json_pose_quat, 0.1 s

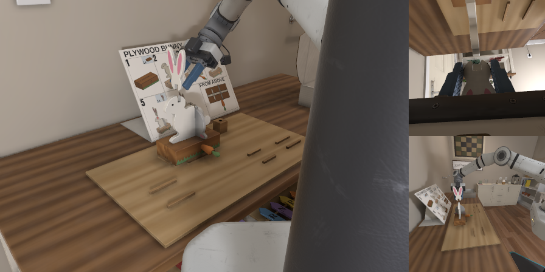R 667 232 223, -49 55 -68, -75 -66 1, 41. Camera -153 210 473, 89 -4 -45, -4 -100 1
{"arm": {"position": [0.667, 0.232, 0.223], "rotation": [0.161, -0.832, 0.382, 0.369], "gripper": 0.041}}

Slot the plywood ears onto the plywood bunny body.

{"arm": {"position": [0.667, 0.232, 0.219], "rotation": [0.162, -0.832, 0.383, 0.366], "gripper": 0.031}}
